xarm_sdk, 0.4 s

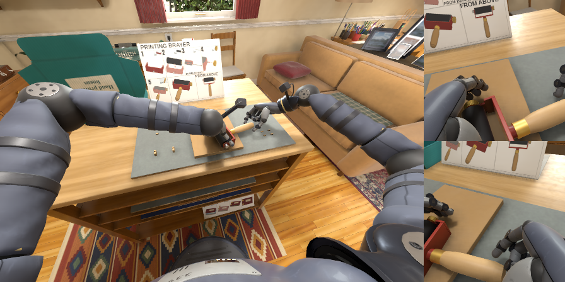R 549 -241 52, -27 58 -77, 95 28 -12, 29, tips 15 16 124, 15 76 125, 7 43 74, -10 40 66, -21 39 59. L 524 -122 52, 11 -45 -88, -97 -24 0, 96, tips 14 34 108, 21 -121 114, 4 -122 115, -12 -122 112, -28 -117 92. Head -8 49. Camera 116 -12 464, 66 -9 -75, -14 -99 0
right.set_servo_cartesian([548.6, -241.1, 52.2, -170.9, -39.0, 100.5])
right.set_gripper_position(253)
right.move_thumb(14.7, 16.2, 123.9)
right.move_index(15.1, 76.4, 124.9)
right.move_middle(6.6, 43.1, 74.2)
right.move_ring(-10.0, 40.3, 65.9)
right.move_little(-21.4, 39.2, 59.4)
left.set_servo_cartesian([524.1, -121.9, 52.2, 179.9, -27.8, -75.9])
left.set_gripper_position(850)
left.move_thumb(13.5, 33.5, 108.4)
left.move_index(21.0, -121.5, 114.3)
left.move_middle(3.7, -122.2, 115.0)
left.move_ring(-12.5, -122.1, 112.0)
left.move_little(-28.2, -117.0, 92.4)
head.move(-8.3, 48.7)

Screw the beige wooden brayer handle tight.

right.set_servo_cartesian([547.0, -264.1, 82.4, -173.8, -37.8, 102.2])
right.set_gripper_position(258)
right.move_thumb(14.8, 16.3, 123.9)
right.move_index(15.2, 76.5, 124.8)
right.move_middle(6.6, 43.2, 74.3)
right.move_ring(-9.6, 40.4, 65.7)
right.move_little(-21.0, 39.2, 59.2)
left.set_servo_cartesian([529.4, -93.3, 101.0, 180.2, -28.0, -76.2])
left.move_thumb(14.8, 28.6, 113.0)
left.move_index(20.7, -121.1, 114.7)
left.move_middle(3.7, -122.2, 114.9)
left.move_ring(-12.5, -122.2, 111.9)
left.move_little(-28.5, -118.5, 91.6)
